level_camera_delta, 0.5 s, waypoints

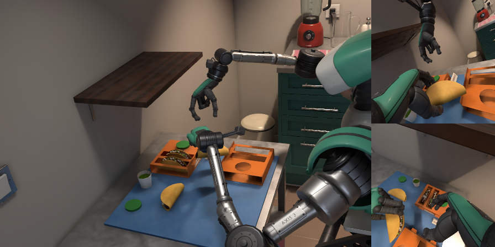R 3 603 1219, 9 90 -44, -92 24 31, 56, tips 15 12 124, 24 82 125, 6 82 126, -10 40 66, -21 39 60. L -9 666 1090, -1 90 43, 27 41 -87, 48, tips 15 -10 125, 23 -75 125, 6 -71 125, -10 -42 56, -22 -41 51. Base. Camera 827, -5 46 89, 99 12 0

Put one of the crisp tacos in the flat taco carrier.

R500499501500500500501t500500500i500500500m500500500l500499499 L505495524526481527486t501491500i500504499m500505498r499499499l501501501 B500501500
